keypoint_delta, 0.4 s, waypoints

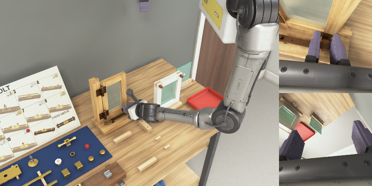R 13 540 1273, 0 100 0, -12 0 99, 94. L -57 906 946, -61 46 64, 72 0 69, 21. Camera 977, 0 65 76, 100 0 0

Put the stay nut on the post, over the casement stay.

R499499501501501500501501500 L438500471610502531629502582
